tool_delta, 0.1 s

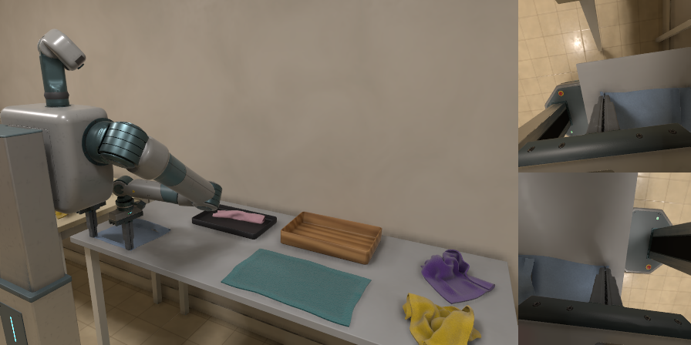R -523 719 1370, 0 100 0, -54 0 -84, 2. L -718 719 1483, 0 100 0, 48 0 88, 2. Base. Camera 1532, 0 28 96, 100 -1 0

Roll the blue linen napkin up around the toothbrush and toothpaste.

R500499498500500500498 L500501498500500500498 B500500500
